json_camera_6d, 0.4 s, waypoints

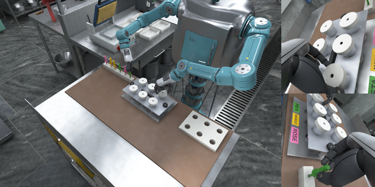R -73 -166 1293, 2 72 69, 21 67 -71, 14, tips 16 31 124, 21 61 125, 4 60 125. L 128 -8 1139, 2 68 73, 100 -7 3, 36, tips 15 -11 124, 15 -79 126, 6 -45 63. Base. Camera 1798, -2 -68 -73
{"right": {"position": [-0.073, -0.166, 1.293], "rotation": [0.977, -0.163, 0.139, 0.213, 0.672, -0.709], "gripper": 0.014, "thumb": [0.016, 0.031, 0.124], "index": [0.021, 0.061, 0.125], "middle": [0.004, 0.060, 0.125]}, "left": {"position": [0.128, -0.008, 1.139], "rotation": [-0.069, -0.730, 0.680, 0.997, -0.067, 0.029], "gripper": 0.036, "thumb": [0.015, -0.011, 0.124], "index": [0.015, -0.079, 0.126], "middle": [0.006, -0.045, 0.063]}, "base": [0.000, 0.000, 0.000]}

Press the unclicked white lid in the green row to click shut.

{"right": {"position": [-0.073, -0.163, 1.296], "rotation": [0.977, -0.162, 0.139, 0.213, 0.673, -0.709], "gripper": 0.003, "thumb": [0.015, 0.036, 0.124], "index": [0.021, 0.053, 0.125], "middle": [0.004, 0.052, 0.125]}, "left": {"position": [0.124, -0.019, 1.127], "rotation": [-0.078, -0.726, 0.683, 0.997, -0.055, 0.055], "gripper": 0.047, "thumb": [0.015, -0.005, 0.124], "index": [0.015, -0.089, 0.126], "middle": [0.006, -0.044, 0.072]}, "base": [0.000, 0.000, 0.000]}
